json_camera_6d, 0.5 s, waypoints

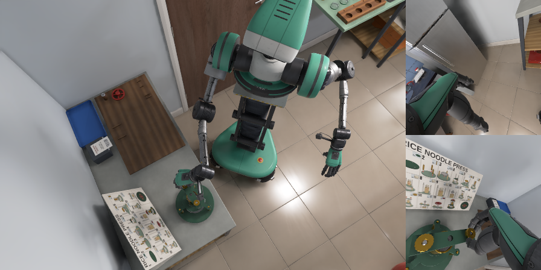R -87 244 1345, 4 39 92, -100 -1 5, 20, tips 15 29 124, 24 64 125, 6 63 125, -10 42 56, -22 42 51. L 660 160 1511, 5 37 93, 17 -92 36, 96, tips 15 12 123, 21 -101 126, 4 -106 126, -13 -107 122, -28 -104 102. Base. Camera 1609, -5 -39 -92
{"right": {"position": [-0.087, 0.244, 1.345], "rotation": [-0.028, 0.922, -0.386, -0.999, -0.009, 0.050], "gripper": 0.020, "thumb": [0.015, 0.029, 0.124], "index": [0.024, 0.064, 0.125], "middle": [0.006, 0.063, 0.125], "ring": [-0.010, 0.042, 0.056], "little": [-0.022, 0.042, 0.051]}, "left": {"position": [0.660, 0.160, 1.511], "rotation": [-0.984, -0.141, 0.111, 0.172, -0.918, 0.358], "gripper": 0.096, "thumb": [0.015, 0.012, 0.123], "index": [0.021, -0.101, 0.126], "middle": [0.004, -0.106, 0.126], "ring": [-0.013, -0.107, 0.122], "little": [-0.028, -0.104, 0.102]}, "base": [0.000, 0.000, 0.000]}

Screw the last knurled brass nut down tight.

{"right": {"position": [-0.089, 0.244, 1.344], "rotation": [0.406, 0.838, -0.365, -0.913, 0.392, -0.115], "gripper": 0.025, "thumb": [0.015, 0.026, 0.124], "index": [0.024, 0.067, 0.125], "middle": [0.006, 0.066, 0.125], "ring": [-0.010, 0.041, 0.056], "little": [-0.021, 0.041, 0.051]}, "left": {"position": [0.660, 0.160, 1.511], "rotation": [-0.984, -0.141, 0.112, 0.172, -0.917, 0.359], "gripper": 0.096, "thumb": [0.015, 0.012, 0.123], "index": [0.021, -0.105, 0.125], "middle": [0.004, -0.106, 0.126], "ring": [-0.013, -0.107, 0.122], "little": [-0.028, -0.104, 0.102]}, "base": [0.000, 0.000, 0.000]}
